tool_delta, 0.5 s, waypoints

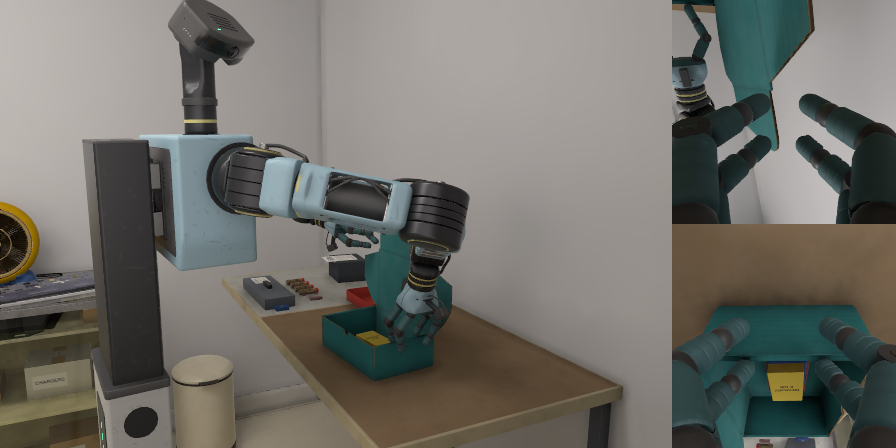R 156 454 1143, -13 96 24, -87 0 -49, 49, tips 19 -33 131, 19 33 131, -19 33 130, -19 -32 130. L 89 282 1415, 81 26 -52, 57 -13 81, 20, tips 19 18 131, 19 -17 131, -19 -18 130, -19 18 131. Base. Camera 541, 0 17 98, 100 1 0

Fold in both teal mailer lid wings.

R502500506500501500501t500500500i500500500m500500502r500499500 L500491524500500500501t500501500i500499500m500500500r500501501 B500500500
